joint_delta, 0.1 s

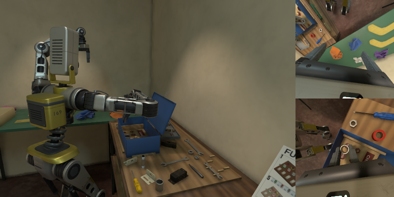R joints 75 74 -75 124 -76 71 -35, 361 -206 142, 4 45 -89, 99 -15 -3, 26. L joints 165 18 -137 64 -26 115 -150, 360 183 536, 0 0 -100, 0 100 0, 110. Torso joints 398. Base. Camera -601 -870 549, 87 44 -22, 45 -89 2

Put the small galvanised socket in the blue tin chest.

R431479472469473430397475 B500500500
